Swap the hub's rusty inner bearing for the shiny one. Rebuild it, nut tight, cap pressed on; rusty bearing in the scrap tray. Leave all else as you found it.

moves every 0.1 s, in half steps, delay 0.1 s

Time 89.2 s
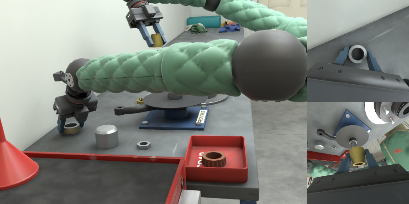C516 R499535540536581454579500561042e565502658 L430584500464581546579500561054e546524391

L526394503
L544392507
L560404509
L573418513
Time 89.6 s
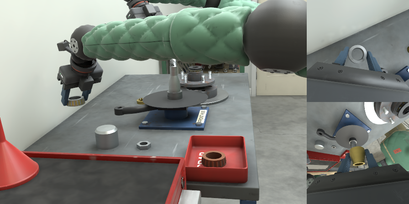C516 R499535540536581454579500561042e565502658 L439562502463581546579500562054e551511388

L587430516
L598444519e530456481
L605454519
L608460520
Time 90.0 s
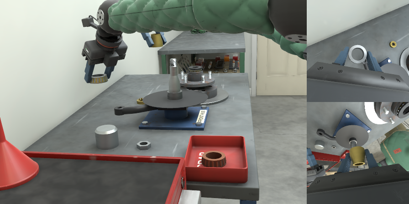C516 R499535540536581454579500561042e565502658 L459550506463581546579501562054e560499382

L607462519
L605462519e528466487
L608462522e529462491
L608462522e529466491
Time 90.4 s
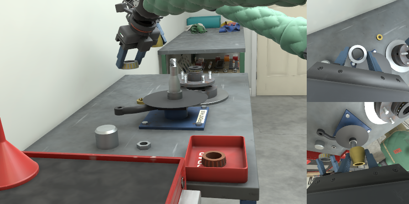C516 R499535540536581454579500561042e565502658 L482542510463581546579501562054e569489377

L604464521e527470492
L599466517e526472496
L587472514e521476497
L563488510
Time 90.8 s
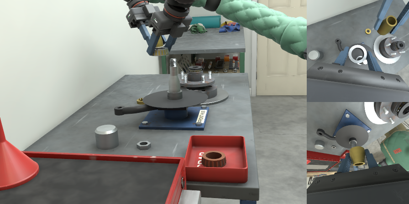C516 R499535540536581454579500561042e565502658 L503536514463581546579501562054e577480375

L537502508
L516510502
L506508500
hold
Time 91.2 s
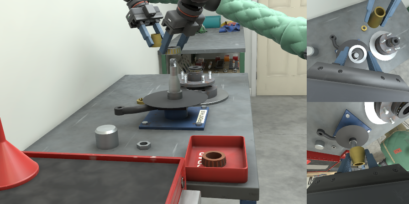C516 R499535540536581454579500561042e565502658 L508538516464581546579500562054e578479374

hold
hold
L505508497
L505522495
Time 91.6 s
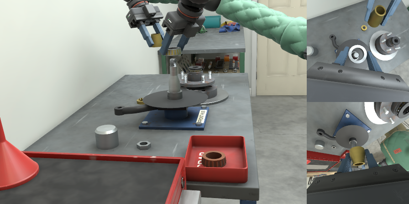C516 R499535540536581454579500561042e565502658 L508539515464581546579500561054e578480374

L503536497
L502542499
L502544499e480518505
L503544497e481516508
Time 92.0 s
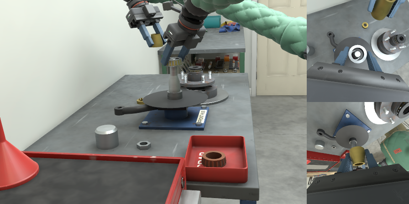C516 R499535540536581454579500561042e565502658 L508548515464581546579500561054e576482374

L504544499e480520507
L502544499e478524507
L503544497e478524507
L503544497e480522505
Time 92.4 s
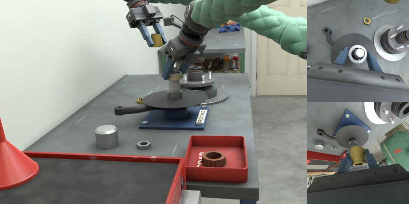C516 R499535540536581454579500561042e565502658 L508559515464581546579500561054e573485375

L502534499e481520508
L502524499e482518506
L502514499e484516504
L502506499e489514503
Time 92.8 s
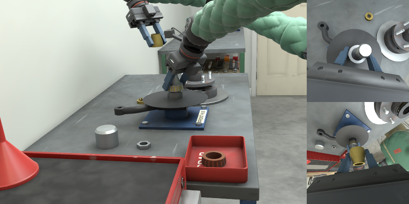C516 R499535540536581454579500561042e565502658 L508566515464581546579500561054e571487376

L503502497e491512504
hold
L502498499
hold
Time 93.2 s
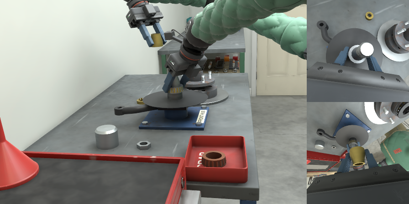C516 R499535540536581454579500561042e565502658 L508566515464581546579500562054e571487376

L502498499500502500521
hold
hold
hold
R503496495 L502494499500498500535
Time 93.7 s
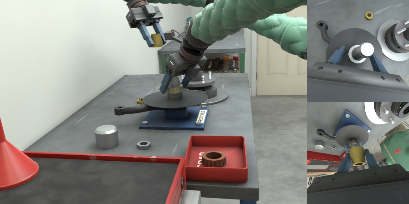C516 R499535540536581454579500561042e565502658 L508566515464581547579500561075e571487375

R512498476 L502474499
R522500454e480490474 L503452495500500500500
R533502430e474484464 L506444477498502499500
R539504413e468484457 L508444454496502499500
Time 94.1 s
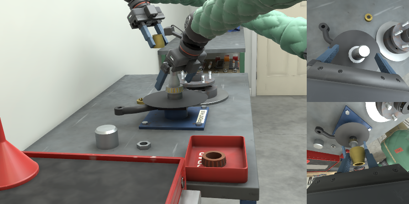C516 R502536533536581454579500561042e563500654 L509560514464581546579500561110e575485373

R539504415e466488456 L510452428495504497500
R534504426e469488459 L512460408493504494500
R524502446 L514462400493504494500
R517500467 L515464403493506494500
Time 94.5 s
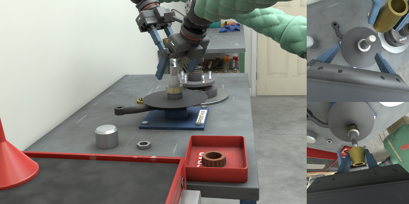C516 R510538516536581454579500562042e558496647 L510550498468584544581500559110e585488359

R509498482 L513462400491506494500e549528440
R507498489 L513462402491506494500e548520450
R505498495 L513466410491504496500
L512472422493504496500
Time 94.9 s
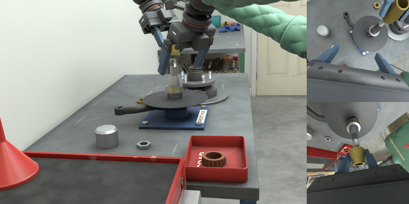C516 R511538512536581454579500561042e557496646 L513543476473588540583500555110e597493347

L509478442495502497500
L505484464
L503490480496500499500
L503492490498502499500
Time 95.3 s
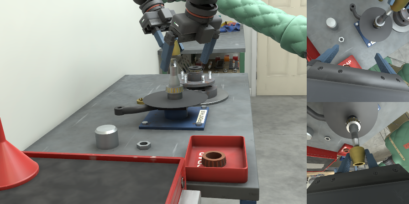C516 R511538512536581454579500561042e557496645 L514539464475589538584500554110e602495342

L503496497
hold
hold
hold
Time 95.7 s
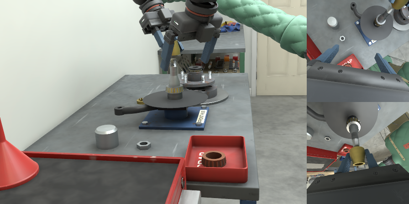C516 R511538512536581454579500561042e557496645 L514538464476590537584500554110e603495341

hold
hold
R501496502 L501498504
hold
R501498502
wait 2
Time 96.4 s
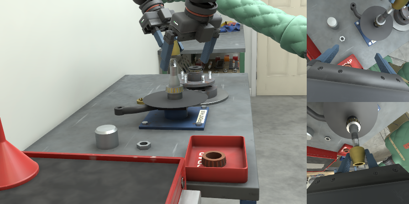C516 R511538512536581454579500561042e557496646 L514539464476590537584500554110e602495342

R502508499
R502522499
R502536501e487514495
R502544501e487516495
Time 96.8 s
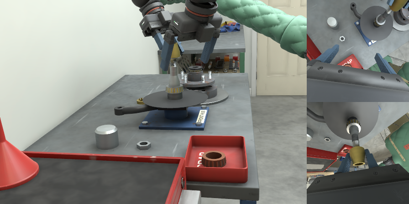C516 R511542512536581454579500561042e557497646 L514539464476590537584500554110e602495342

R504546501e485522496
R502544501e485522496
R502546501e485522496
R502546501e485522496
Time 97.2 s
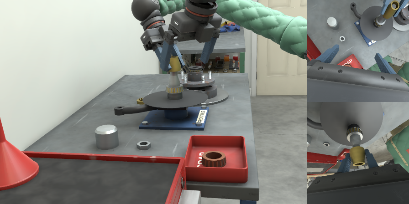C516 R511553512536581454579500562042e555501646 L514539464476590537584500554110e602495342

R502536501
R502526501
R502518501
R502508501
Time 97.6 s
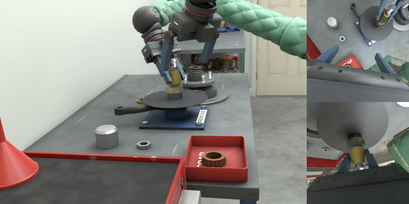C516 R511561512536581454579500561042e554504647 L514539464476590537584500554110e602495342

hold
hold
R502498501500500500519 L510496525e480488520
R502494501500500500540 L517494554e471474534
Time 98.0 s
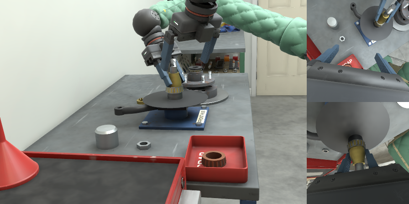C516 R511562512536581454579500561042e554504647 L514539464476590537584500554110e602494343

R503474503500500500540 L522492582e456468549
R503446503500500500540 L526492600e449462561
R501416502499500502528 L530492609e446458571
R504402507 L533492612500500500500e445458577
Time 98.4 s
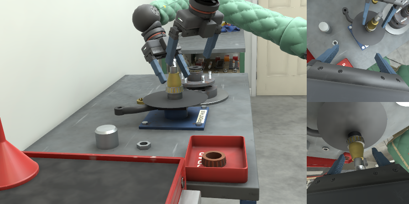C516 R511554512536581454579500561082e556500647 L519538483476590537584500554110e593484355

R509416529502502501500 L533492610e446460579
R512446557504502501500 L531492605e450462580
R516482583505502503500 L530492607e453464585
R520514598505504505500 L530492609e454466589
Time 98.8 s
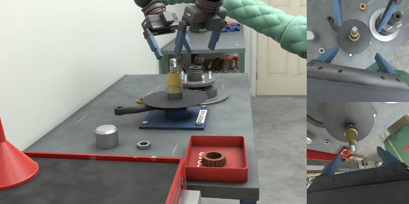C516 R513539521534582455580500561110e564498655 L526536508476590537584500554110e584474373

R521530603505504503500 L530494607e458470590
R520530604507504504500 L530496607e459470595
R521532603507504504500 L531506605e460474599
R519532600507502504500 L530516599e462482598
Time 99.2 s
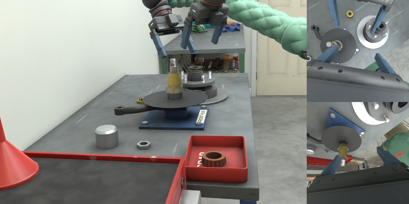C516 R517546545530585457582500558110e578507671 L532536532476590536584501554110e577465394

R519530600507502504500 L527536594e460490597
R519530600507504504500 L523554585e461498595
R521536601507504504500 L521574570e460506589
R519540596507502504500 L516586552e461514577
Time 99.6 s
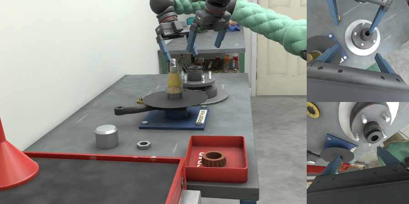C516 R521554567526588460583500556110e592519684 L537546553476590536584501554110e571462414

R515552576505502503500 L512592534e463520565
R512562551503502503500 L508586517e466524551
R508554527504502501500 L505566505e472522536
R506536510 L502542501e479518526
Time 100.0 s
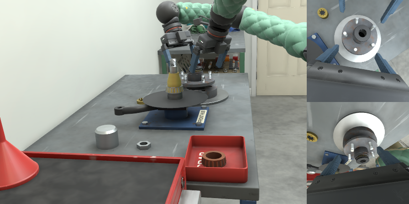C516 R524566583524590462584500554110e601529690 L539566560476590537584500554110e566465425

R504520501 L502522499
R502510499 L504510499
hold
R502498499 L502500499
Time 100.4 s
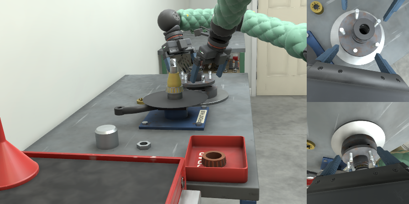C516 R524571584524590463584500554110e602530691 L539571560476590537584500554110e565465427

R502498499
hold
hold
hold
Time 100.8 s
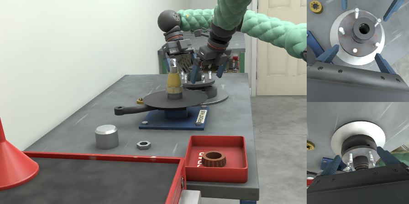C516 R524571584524590463584500554110e602530691 L539571560476590537584500554110e565465427

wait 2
R501496496 L502498494
hold
L503496497
hold
R502496499
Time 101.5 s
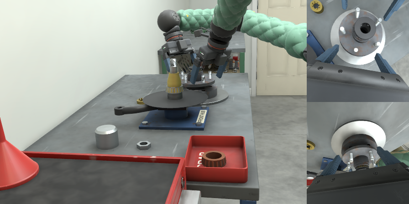C516 R524571583524590463584500554110e602530691 L539571559476590537584500554110e565465426

R502498499 L502500499
R503512497 L502514499
R503528497500498500500 L501528498500498500500
R503532497 L500532500
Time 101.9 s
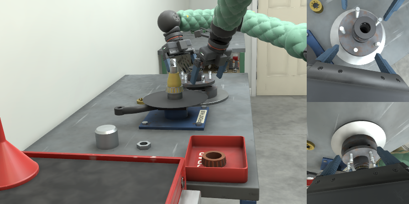C516 R524573583524590463584500554110e601531691 L539574559476590537584500554110e564466428

R503528497 L499526504
R506514491 L498514506
R509500488 L496502507
R509496490 L498496506
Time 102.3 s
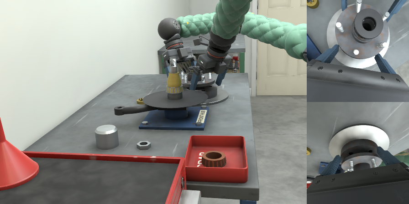C516 R524579582524590463584500555110e601532691 L538579561476590537584500554110e562468431

R506496491 L499496504
R504496493 L499496504
R506496491 L497498503
hold
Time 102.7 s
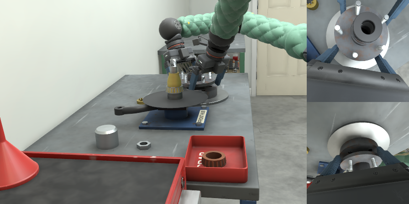C516 R525579582524590464584500555110e601532691 L538579562476590536584500555110e562468431

R507496489
L497496503502500501500
hold
R507494489e495492497 L497492505
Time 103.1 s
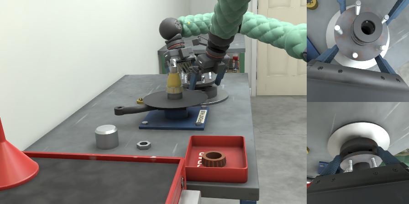C516 R525579582524590464584500555110e601532691 L538579562477590536584500554110e562468431

R507474489e497488497 L496474507
R509450488e495486495 L496450509e501498498
R508422484e492478492 L494422507e508492486
R507404479e488468489 L493402502e511490474
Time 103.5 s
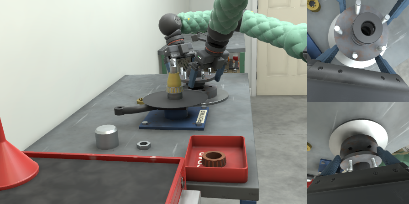C516 R525570581524591465584500555110e600528690 L538571561477591535584500555110e564466428

R506398470e480462482 L489394493e511494466
R501398463e473456478 L486392484e511498459
R496406451e466450471 L480400474e510502453
R491412440e458446462 L475408462e512506447
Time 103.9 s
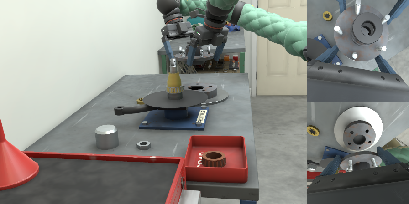C516 R523550576524591465584499555110e596518685 L536551556477591535584500554110e569463417

R487422424e449444456 L472418449e512512439
R483432413e443440448 L467428436e510518430
R480450404e438444443 L465446427e508524430
R479464399e436450438 L462460422e506530429
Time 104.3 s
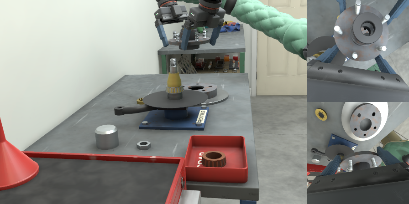C516 R517537561524591465584499555110e585505675 L530538541477591535584500554110e574465401

R477474397e437458434 L460472422e505534431
R478480395e433462431 L461478420e508536430
R478484393e434466427 L461482420e509538432
R478484393e435468423 L461482418e511540435
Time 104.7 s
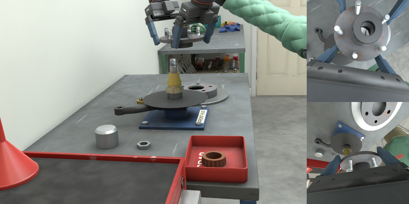C516 R510534541524591465584499555110e573495660 L522535521478591535584500554110e579471384

R481484400e441474427 L464482424e509540442
R486486412e447482435 L469486438e506536454
R492498434 L476496459
R501508457 L484504481
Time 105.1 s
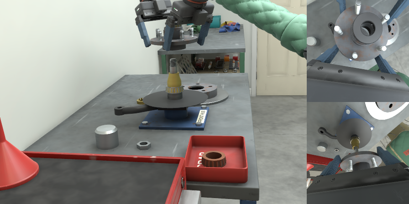C516 R504534525524591466584499554110e564490648 L516534505478591535584500554110e582477372

R509508473 L490506499
R511502482 L494500509
R512496485 L495496511
L496492509
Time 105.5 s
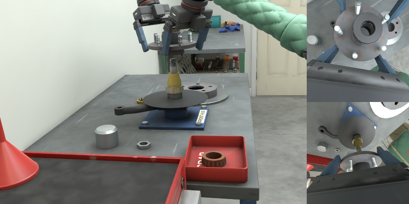C516 R503536524524591465584499555110e562491647 L516537504477591535584500554110e582478371

hold
hold
hold
R512502485 L495502511
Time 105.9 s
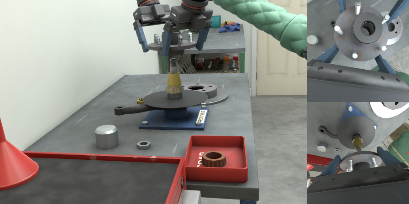C516 R503536524524591465584499555110e562490647 L516537504477591535584500554110e582478371

R512514485 L495512511
R512524485 L495524511
R512528485e486514496 L495528511
R514532485 L495532511
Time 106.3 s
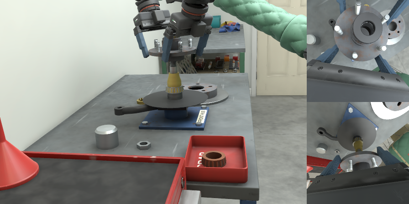C516 R503543524524591465584499555110e561493648 L516543504477591535584500554110e581480370

R514530485 L497528510e480518507
R514530485 L497530510e480518507
R512532485 L495530511e478520507
R512532485 L495530511e476522506
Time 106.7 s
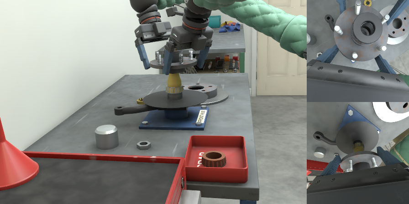C516 R503552524524591465584499555110e560495649 L516552504477591535584500554110e579482370

R512532485 L496530509e478522505
R512532485 L496532509
R512530485 L495528511
R512526485 L495524511
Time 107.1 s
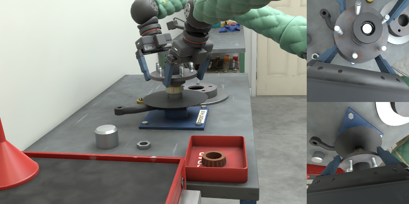C516 R503560524524591465584499555110e559499649 L516561504477591535584500554110e577485371

R512522485 L495522511
R512512485e486510490 L496512509
R512504485 L496504509
hold
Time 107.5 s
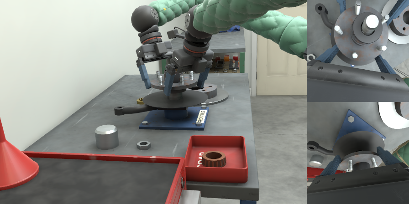C516 R503565524524591465584499555110e558500649 L516565504477591535584500554110e576486371

R512498485
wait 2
R507498489 L497498505
R503498495 L501498498
R499498502 L506498493
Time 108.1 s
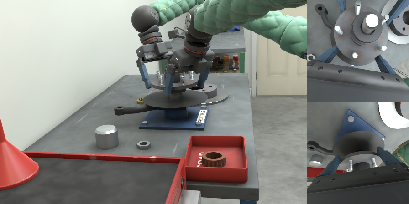C516 R503565524524590465584499555110e558501649 L516565504477590536584500554110e576487370

R496494507 L510494486
R496474509 L509474488e508498492
R498448506 L508448494e511490497
R504422507 L508422502e510484503
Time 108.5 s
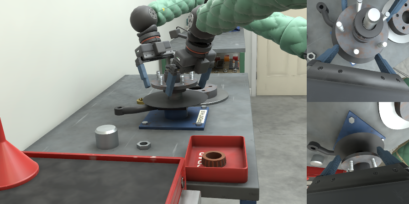C516 R502562525524590463584500555110e559500651 L517562502476590537584500554110e579485368

R507406512 L510408511e508478510
R513406528 L513406530e502470525
R520416549 L520418549e494468540
R527436571 L528436567e484466556
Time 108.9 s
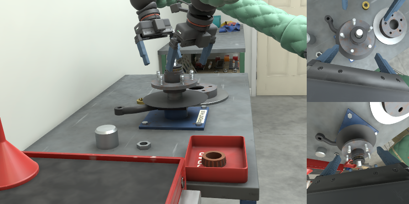C516 R504543531524590463584500554110e566496655 L519543507476590537584500554110e581477373

R533460587 L536458584e477466566
R535484596 L538484591e470468575
R536500600 L540502593e469472581
R535514596 L541514589e469478581
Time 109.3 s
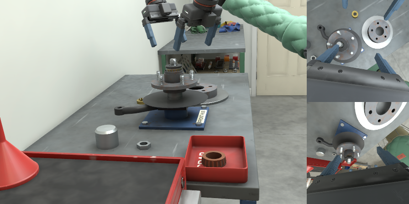C516 R511536550524590463584500554110e579502669 L527536525476590536584500555110e578468388

R536524592 L542522585e468482583
R535536588 L539536580e468488583
R530550582 L535550573e466494582
R525566573 L531566564e465502580
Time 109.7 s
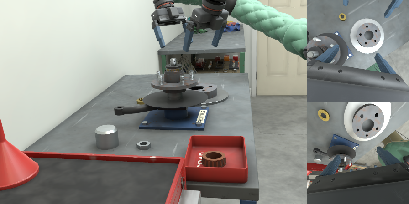C516 R518543571524590463584500555110e593515683 L535544544476590536584500555110e573464406

R520576557 L526576550e464508573
R517588546 L523590537e464514567
R512590532 L516590525e466518559
R507586520 L513586514e468522552
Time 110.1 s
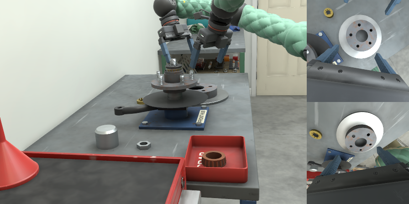C516 R522562583524590463584500555110e600527690 L540562555476590537584500555110e567464420

R503574511 L509574506e471522540
R503552505 L506552502e476520529
R504530501 L502532499e480516520
R502516499 L503518497e484514514
